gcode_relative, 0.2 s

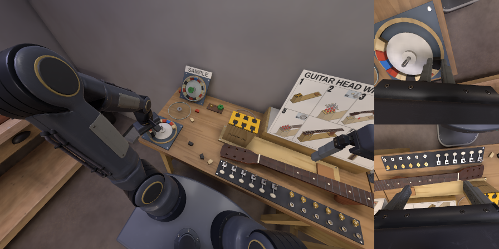R 297 -266 323, 0 0 -100, 0 100 0, 110. L 278 353 50, 0 0 -100, -92 38 0, 17. Base. Camera 36 32 649, 51 25 -82, 44 -90 0

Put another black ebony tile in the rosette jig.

T2 G91 G1 X-0.6 Y-1.7 Z-4.5 A0.0 B0.0 C0.0 S0.5
